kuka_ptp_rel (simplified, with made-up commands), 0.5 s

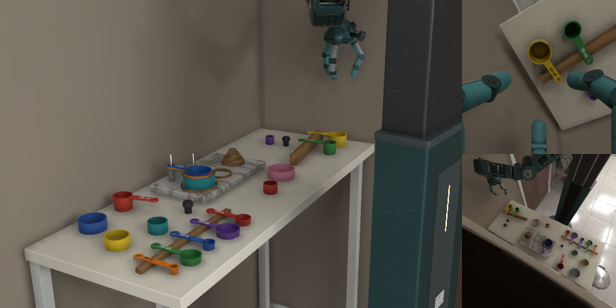R joints 52 47 54 -40 -96 -100, 356 -473 230, 0 0 -100, 75 66 0, 68, tips 0 -42 153, 37 21 153, -36 21 153. Torso joints 818. Base. Camera -588 1151 590, 62 -72 -31, -77 -64 -3

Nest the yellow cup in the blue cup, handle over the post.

PTP_REL {A1 0.01, A2 -0.07, A3 -1.22, A4 0.09, A5 1.00, A6 0.84}
GRIP(67.5)
SET_torso({t1 -43.3})
